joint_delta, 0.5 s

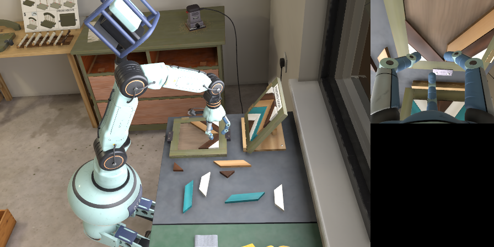R joints -40 7 105 -11 60 -33, 356 264 63, -2 -2 -100, 21 98 -3, 52, tips 0 -34 147, 30 17 147, -30 17 147. Torso joints 22. Base. Camera 767 -947 1226, -31 69 -65, 94 32 -11

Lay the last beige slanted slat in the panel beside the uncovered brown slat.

R658521453536491115501t500500500i501500500m500500500 B500500500
